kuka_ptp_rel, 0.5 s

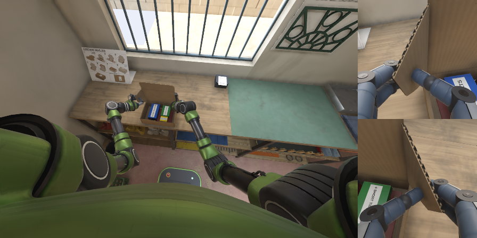R joints -30 12 90 25 -57 84, 621 82 184, 70 3 -71, 19 -97 15, 0, tips 0 0 140, 12 11 145, -12 17 145. L joints 34 9 86 62 -89 17, 626 381 183, 87 -9 -48, -19 -97 -17, 0, tips 0 1 140, 12 -13 143, -12 -15 145. Torso joints 738. Base. Camera 98 10 925, 46 6 -88, 12 -99 0

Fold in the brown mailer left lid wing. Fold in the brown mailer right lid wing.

R: PTP_REL {A1 -6.16, A2 2.75, A3 -4.94, A4 -14.98, A5 11.02, A6 24.34}
R: SET_index({index_x 0.0, index_y -3.4, index_z -1.5})
R: SET_middle({middle_x 0.0, middle_y 3.0, middle_z 1.8})
L: PTP_REL {A1 -5.42, A2 -5.70, A3 5.17, A4 3.49, A5 13.77, A6 11.20}
L: SET_index({index_x 0.0, index_y 3.2, index_z -1.0})
L: SET_middle({middle_x 0.0, middle_y -0.9, middle_z 1.6})
